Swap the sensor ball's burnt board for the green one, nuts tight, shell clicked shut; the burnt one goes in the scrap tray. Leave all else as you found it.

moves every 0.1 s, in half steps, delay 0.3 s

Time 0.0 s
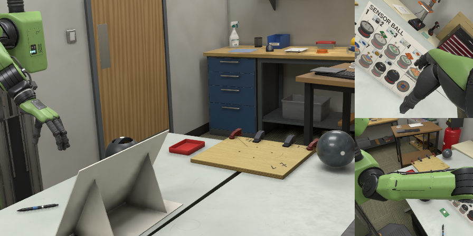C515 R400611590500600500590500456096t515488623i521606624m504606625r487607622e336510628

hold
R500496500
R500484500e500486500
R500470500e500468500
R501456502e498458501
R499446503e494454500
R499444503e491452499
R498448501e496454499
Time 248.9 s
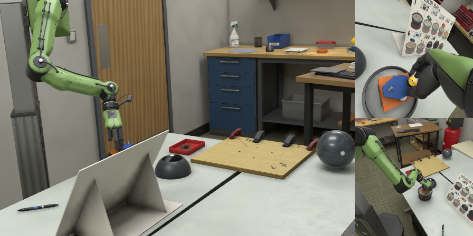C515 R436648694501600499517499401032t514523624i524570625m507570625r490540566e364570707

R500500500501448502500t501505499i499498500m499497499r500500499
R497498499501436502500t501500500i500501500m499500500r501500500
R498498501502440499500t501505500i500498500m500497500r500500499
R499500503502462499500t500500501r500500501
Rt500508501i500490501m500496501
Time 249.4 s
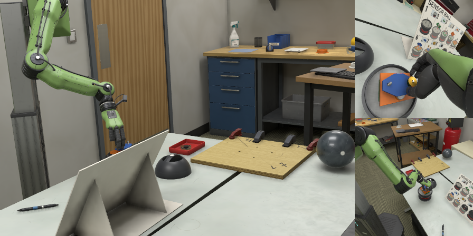C515 R436648694500600499540499408029t515525623i524569625m506569625r490540565e361567704

Rt500503500m500496500
Rt500504500i500495500m500495500
Rt500503499i499497499m500498499
Rt501511497i499494498m500495498r500500498
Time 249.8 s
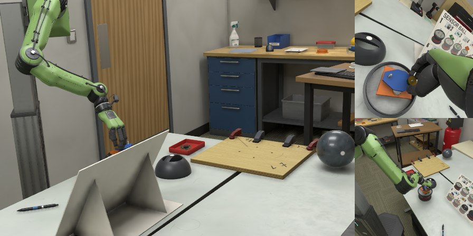C515 R436648694500600500560500420021t515529625i524565626m506566626r490540566e358561699

Rt501515495i499492497m499494497r500500497
R500498500500502500500r500500497
R500498500500516500500t501514496i498492497r500500497
R500498500500530500500i498492498r500500497
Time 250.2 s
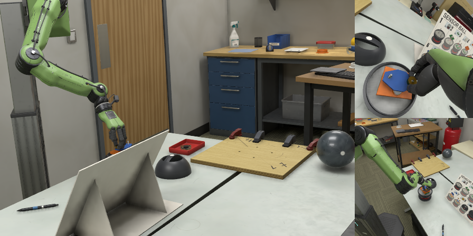C515 R436648694500600500560500420018t515530624i524563626m506564625r490540565e358561699

R500498500500540500500t502516495i498491497m500495498r500500497
R499498498498544501500t503514496i498492498m501496499r500500497
R499498498498542501500t505515496m500495499r500501497
R497498499499538498500t506517495i498491497m500494498r500501497
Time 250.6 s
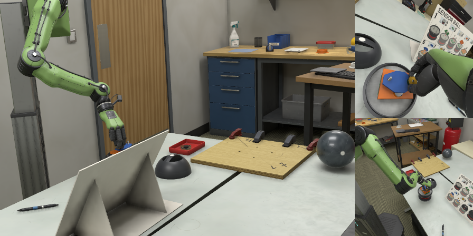C515 R436648694501600500544500410016t513531624i524562625m506563624r490540561e360565702

R497500499499526498500t507519494i498490497m500493497
R497500499500514500500t505515496i498492498m500494498
Rt502505499i499498500m500498500r500500501
Rt500499500i500501500m500501500
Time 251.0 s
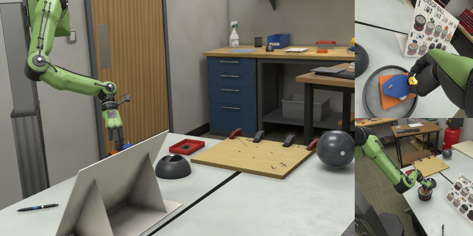C515 R436648694501600499521499402016t512531624i525562626m506563625r490541557e363569706

Rt500498500i500502500m500503500
R500500500t500497500i500503499m500504500
Rt500496499i500504499m500505500
Rt502494500i499507500m500505500r500499504
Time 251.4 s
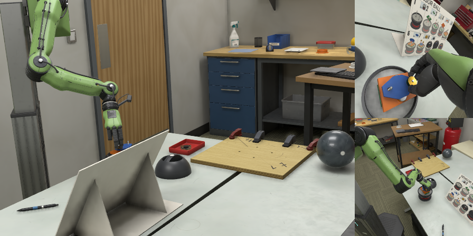C515 R436648694501600499517499401019t512529624i525563626m506563625r490541558e364570707

Rt503496500r500499505
Ri499503500r500499506
Rr500500504
hold
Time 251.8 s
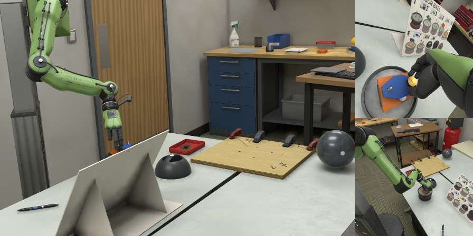C515 R436648694501600499517499401031t513523624i524570626m506570625r490540561e364570707

hold
Rr500500501
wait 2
R500498500501474502500t501502500i500499500m500499500
R500500500501448502500t501508499i500496499m500496499r500500498
R497500499501436502500t501503500i500498500m500499500r500500499
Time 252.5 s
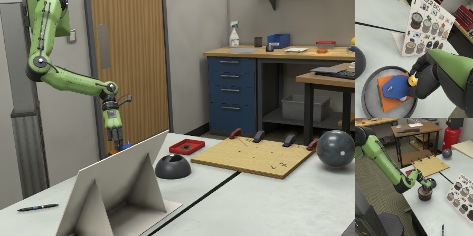C515 R436648694501600499517499401032t514523624i524570625m506570625r490540566e364570707

R498500501502440499500t501507499i500496499m500496499r500500498
R501498502502462499500t500501501i500497501m500496501r500500501
Rt499502501i500497501
Rt499496501i500497501m500496501
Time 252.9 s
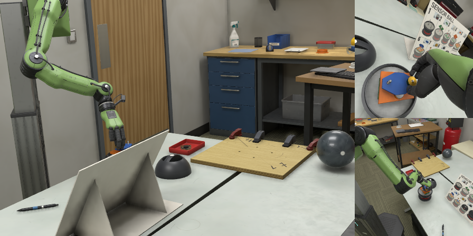C515 R436648694500600499546500411025t515528624i524568625m506568625r490540565e360564702

Rt500501500i500499500m500499500
R500500500500500500500t501509497i500496498m500496498r500500499
Rt502517495i499493497m500493496r500500497
R498500501t502519494i499491497m499491496
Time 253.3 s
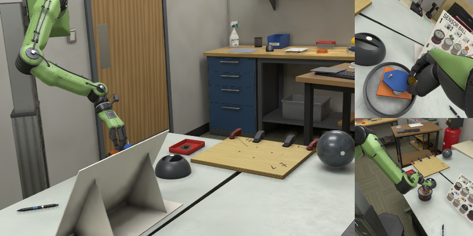C515 R436648694500600500560500420021t515528625i524564626m506564626r490540566e358561699

R500500500500502500500r500500497
R500500500500516500500r500500497
R500500500500530500500
R500500500500540500500t501518494r500500497
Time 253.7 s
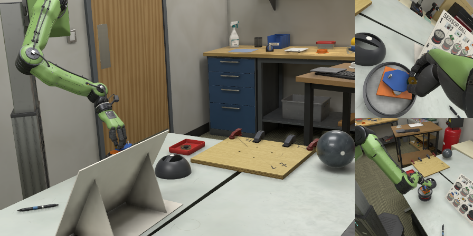C515 R436648694500600500560500420017t516530624i524562625m506563625r490540563e358561699

R500498500500544500500r500501497
R500498500498542501500
R499500498498538501500t505517495r500501498
R497500499499526498500
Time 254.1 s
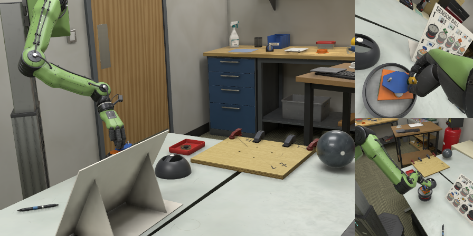C515 R436648694501600500544500410016t514531624i524562625m505562625r490540560e360565702

R497498499499514498500t506513497i498495499m500494498r500501499
Rt502505499i499498499m500498499r500500501
R497500499t500499500i500501500m500501500
Rt500498500i500502500m500502500
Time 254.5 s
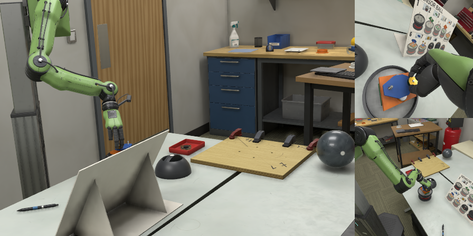C515 R436648694501600499519499402015t511531623i524561625m505562625r490541557e364569707

Rt501497500i500503500m500504500
Rt501497500i500504500m500505500
Rt502496500i500506500m500505500r500499503
Rt503497500m501503500r500499505
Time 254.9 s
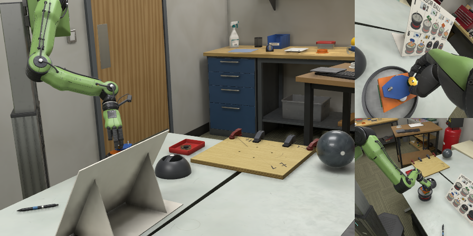C515 R436648694501600499517499401020t510528624i525563625m505564625r490542558e364570707

Ri499503500r500499506
Rt502499500m501501500r500500505
Rt502499501r500500503
hold
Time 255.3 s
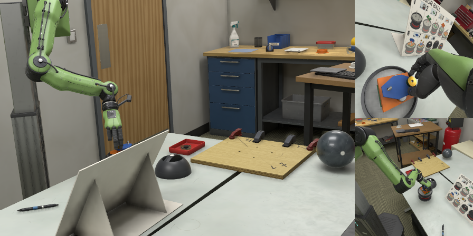C515 R436648694501600499517499401029t512525624i525569625m506569625r490541561e364570707

hold
R501480502496500501500
R501462504494498500500t500498500i500503501m500502501
R509462514496490499500
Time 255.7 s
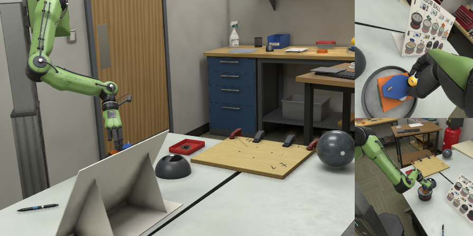C515 R436648694501600499517499401031t515523625i524570625m507570625r490540566e364570707

R516474528501480502500i500502500m500502500
R525488540505472502500
R531496546507466502500
R532500548507464502500
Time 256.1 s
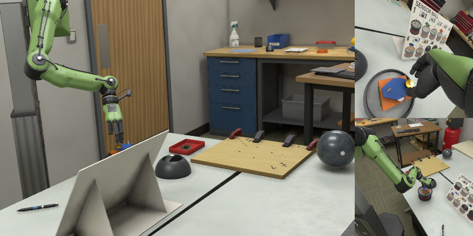C515 R437641696501600497522496402035t515522625i524572626m507572626r490540566e363567705

R530500549505464502500
R530500549505464502500
R531502551504464501500
R529506551504464501500
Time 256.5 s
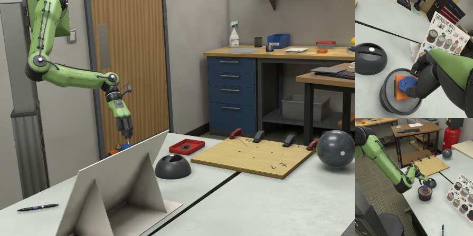C515 R443640705499600501545501411036t515521625i524572625m507572625r490540566e364569706

R524510551504466499500
R519520553504466499500
R515528554504464501500
R509538554504464501500
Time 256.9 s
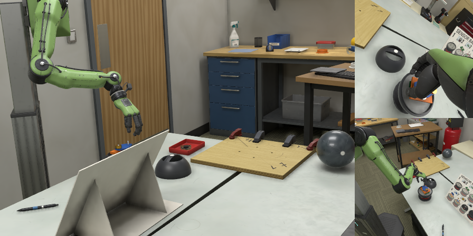C515 R450641716498600503567504426036t515521625i524572625m507572625r490540566e364573710

R502548554504466499500
R499554558504466499500
R495558559501464497500
R494560560501464496500
